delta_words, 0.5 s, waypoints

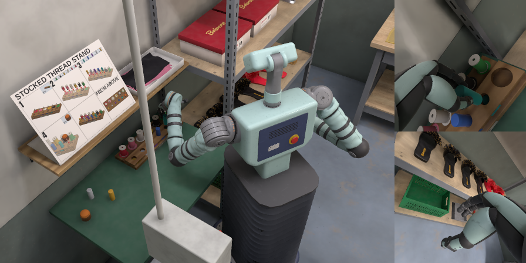R 452 1535 1513, 0 100 0, -44 0 90, 55, tips 13 5 105, 18 73 105, 3 73 106. L -198 1428 1545, 1 100 -1, 70 -1 -71, 17, tips 13 -24 104, 18 -53 105, 3 -54 105. Base. Camera 1544, -2 71 71, 100 2 0

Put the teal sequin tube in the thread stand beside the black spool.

R near 1 tipaway 0 open 1t500500500i500501500m500500500 L away 6 tipaway 0 close 14t501489497i499506498m500504499 B500500500
